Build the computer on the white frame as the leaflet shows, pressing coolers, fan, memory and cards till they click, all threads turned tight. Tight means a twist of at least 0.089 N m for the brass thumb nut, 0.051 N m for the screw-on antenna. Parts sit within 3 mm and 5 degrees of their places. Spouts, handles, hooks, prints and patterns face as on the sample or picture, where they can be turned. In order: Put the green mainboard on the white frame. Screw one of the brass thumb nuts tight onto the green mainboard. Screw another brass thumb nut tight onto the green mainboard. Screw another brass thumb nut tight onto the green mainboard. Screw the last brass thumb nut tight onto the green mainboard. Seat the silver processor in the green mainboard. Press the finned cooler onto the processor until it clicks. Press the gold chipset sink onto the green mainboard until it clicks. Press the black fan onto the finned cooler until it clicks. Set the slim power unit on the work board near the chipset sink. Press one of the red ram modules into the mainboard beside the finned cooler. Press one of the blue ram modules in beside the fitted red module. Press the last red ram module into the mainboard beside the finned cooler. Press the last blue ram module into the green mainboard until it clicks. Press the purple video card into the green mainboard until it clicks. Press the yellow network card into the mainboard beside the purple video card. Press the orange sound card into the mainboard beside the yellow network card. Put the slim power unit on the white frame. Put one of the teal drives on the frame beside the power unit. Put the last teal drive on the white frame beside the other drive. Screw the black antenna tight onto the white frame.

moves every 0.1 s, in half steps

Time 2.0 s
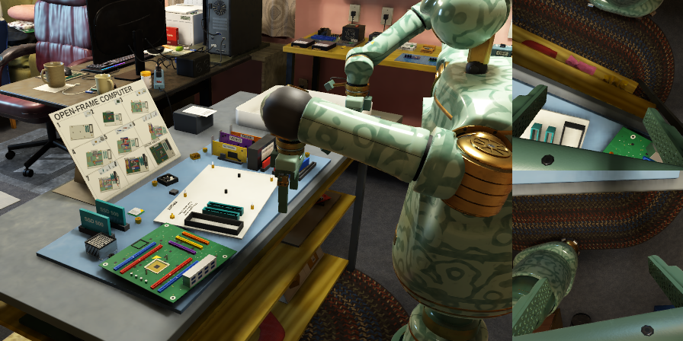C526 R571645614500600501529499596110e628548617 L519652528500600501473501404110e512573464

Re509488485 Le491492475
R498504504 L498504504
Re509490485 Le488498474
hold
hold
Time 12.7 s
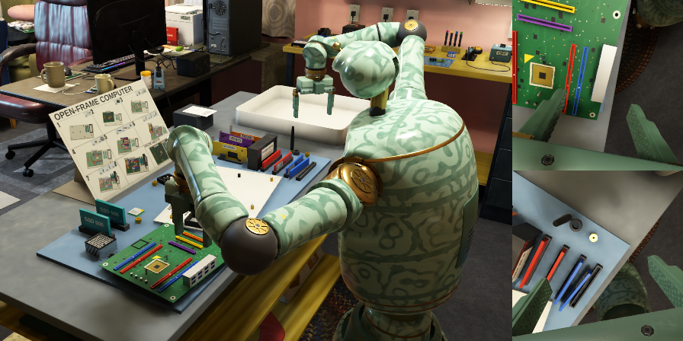C526 R547648665500600500596500529110e613579655 L466658489499600500582501443070e493619427

L512584509500498500466
L512576509
L508554507
L503528505
hold
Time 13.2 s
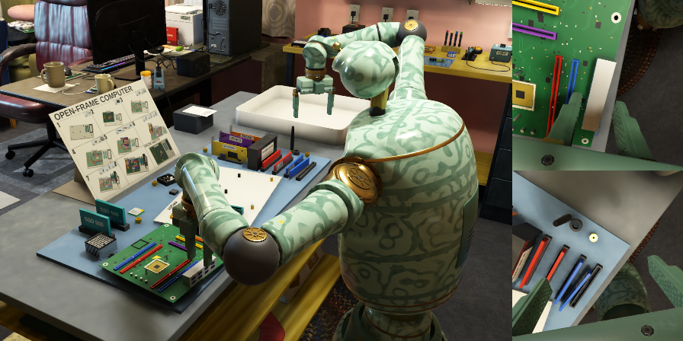C526 R547648665500600500596500529110e613579655 L469672491499600500583500444036e494623426

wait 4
L496504500
hold
hold
hold
L497510502499498498500
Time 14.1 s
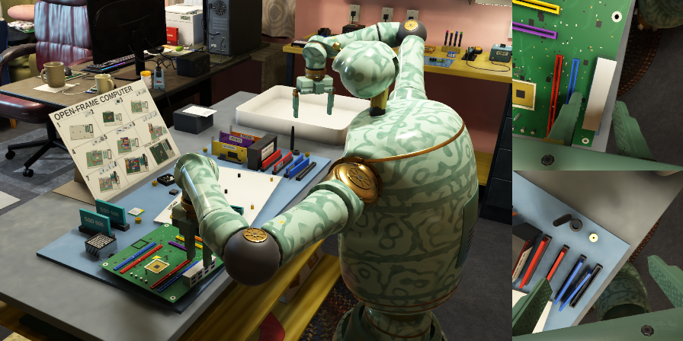C526 R547648665500600500596500529110e613579655 L468672490499600500583501444036e494623426

L498520501
L499534503
L499540503
L497538502502500499500
L497530502
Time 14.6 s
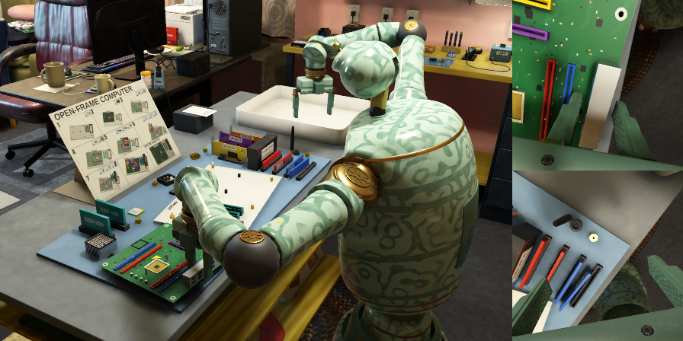C526 R547648666500600500596500529110e613579655 L468680490500600500583500445036e494624426

L498518501
hold
hold
L497504502500500500464
hold
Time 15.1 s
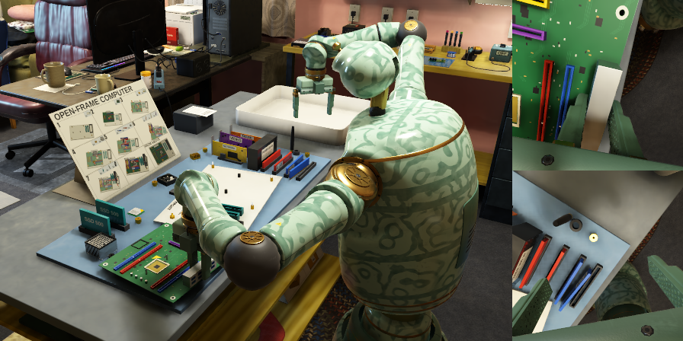C526 R547648665500600500596500529110e613579655 L468681490500600500583500445020e495625426

hold
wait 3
L497492504
L498480505
L500462516
L506450531501498502500
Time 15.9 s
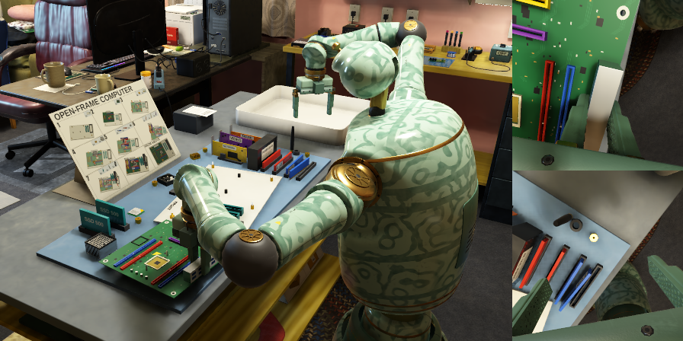C526 R547648665500600500596500529110e613579655 L469677491501600500583499445021e493623427

L517456559501496502500
L525472587501494502500e460458543
Re526494493 L533484608500494500500e447448564
L537486619503492501500e442452585
L541492622503492501500e444460596
